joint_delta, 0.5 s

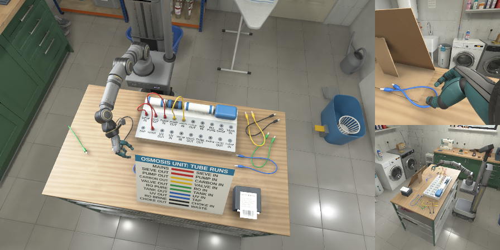R joints 5 56 7 39 36 48 1, 719 108 110, 4 68 -73, 100 -7 -2, 17, tips 12 19 105, 13 60 106, 6 36 62. Torso joints 466. Base. Camera 1071 419 1191, -45 -4 -89, -14 99 2

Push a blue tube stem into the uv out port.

R510539547540530445405500t501500500i500500500m500500500 B500500500
